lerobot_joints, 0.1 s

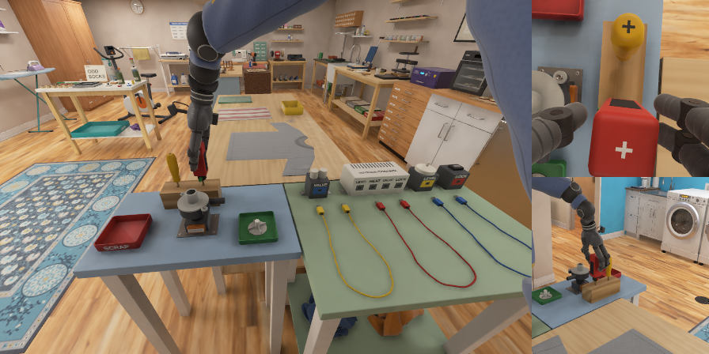R joints 136 5 -127 95 -34 42 -171, 748 185 179, -1 25 -97, 100 5 0, 61, tips 0 -43 177, 15 41 178, -15 41 178. Torso joints 526. Base. Camera 145 -7 501, 83 -4 -56, -5 -100 0
{"j1.pos": 135.7, "j2.pos": 4.7, "j3.pos": -126.9, "j4.pos": 94.5, "j5.pos": -34.4, "j6.pos": 42.1, "j7.pos": -170.8, "grip.pos": 40, "thumb_x.pos": 0.0, "thumb_y.pos": -42.8, "thumb_z.pos": 176.9, "index_x.pos": 15.2, "index_y.pos": 40.7, "index_z.pos": 177.9, "middle_x.pos": -15.2, "middle_y.pos": 41.0, "middle_z.pos": 178.1, "t1.pos": 526.4, "forward.pos": 0.0, "left.pos": 0.0, "turn_left.pos": 0.0}

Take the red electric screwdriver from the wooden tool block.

{"j1.pos": 139.5, "j2.pos": -2.2, "j3.pos": -130.2, "j4.pos": 90.7, "j5.pos": -38.4, "j6.pos": 48.3, "j7.pos": -172.5, "grip.pos": 39, "thumb_x.pos": 0.0, "thumb_y.pos": -42.3, "thumb_z.pos": 176.7, "index_x.pos": 15.2, "index_y.pos": 40.8, "index_z.pos": 177.8, "middle_x.pos": -15.2, "middle_y.pos": 40.7, "middle_z.pos": 178.0, "t1.pos": 525.6, "forward.pos": 0.0, "left.pos": -0.1, "turn_left.pos": 0.0}
